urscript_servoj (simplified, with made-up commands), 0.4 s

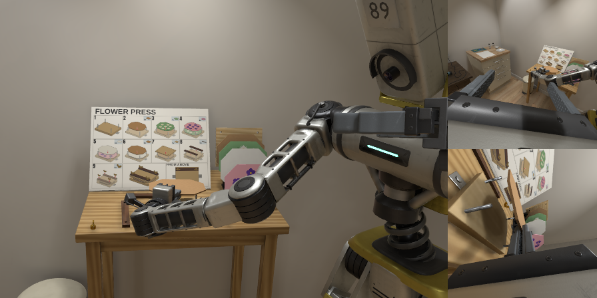R joints 63 -17 96 67 19 79 22, 326 -508 90, -71 -70 -6, -4 -5 100, 3. L joints 55 44 4 108 -68 86 -26, 410 202 473, 32 -93 -20, -94 -29 -20, 110. Torso joints 399. Base. Camera 787 512 576, -49 -82 -29, -86 50 5
right: servoj([1.0972, -0.2919, 1.6773, 1.1651, 0.3326, 1.3861, 0.3771])
right: rq_move(248)
left: servoj([0.9683, 0.7694, 0.0663, 1.8853, -1.1949, 1.4940, -0.4490])
left: rq_move(0)
set_torso([0.399])
set_base([0.000, 0.000, 0.0000])

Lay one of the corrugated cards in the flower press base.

right: servoj([1.0878, -0.2928, 1.6759, 1.1533, 0.3246, 1.3900, 0.3721])
right: rq_move(254)
set_base([0.000, 0.000, -0.0001])
